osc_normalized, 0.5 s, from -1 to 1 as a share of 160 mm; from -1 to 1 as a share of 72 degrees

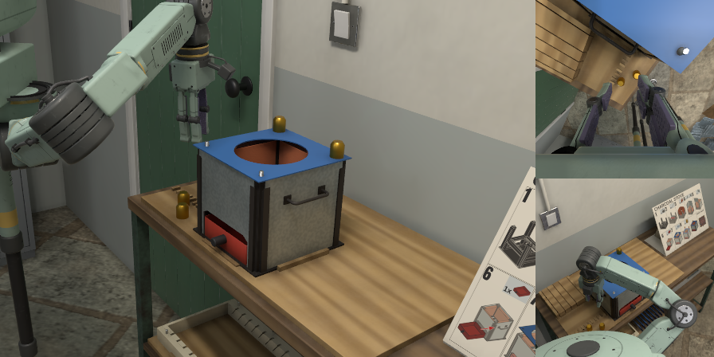R 563 29 200, 5 3 -100, -37 -93 -5, 41. Base. Camera 691 -1162 600, 1 92 -39, 100 0 4

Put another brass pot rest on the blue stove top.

[-0.105, -0.038, -0.097, -0.010, -0.001, 0.142, 0.32, 0.000, 0.000, 0.000]
